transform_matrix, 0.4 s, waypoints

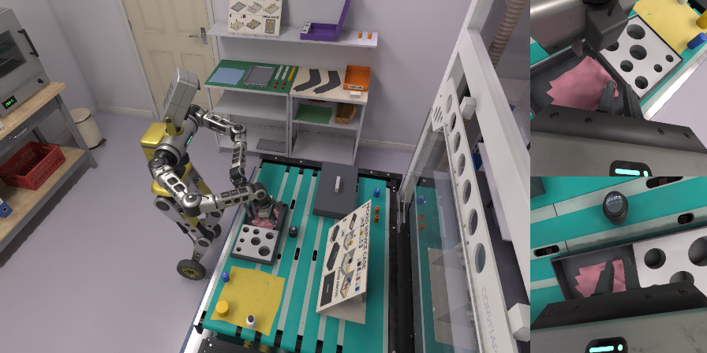R 609 -273 63, 31 -1 -95, -3 -100 0, 18. L 498 -260 75, 45 -57 -68, -79 -61 -1, 18. Base. Camera 826 -1231 1370, -18 68 -71, 98 21 -4
right matrix: 0.950 -0.032 0.312 0.609 -0.032 -0.999 -0.007 -0.273 0.312 -0.003 -0.950 0.063; gripper: 0.018
left matrix: 0.414 -0.790 0.452 0.498 -0.544 -0.613 -0.573 -0.260 0.730 -0.009 -0.683 0.075; gripper: 0.018
base: 0.000 0.000 0.000

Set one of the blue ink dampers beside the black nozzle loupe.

right matrix: 0.950 -0.033 0.311 0.600 -0.032 -0.999 -0.008 -0.272 0.311 -0.002 -0.950 0.104
left matrix: 0.481 -0.742 0.467 0.488 -0.521 -0.670 -0.528 -0.204 0.705 0.011 -0.709 0.117
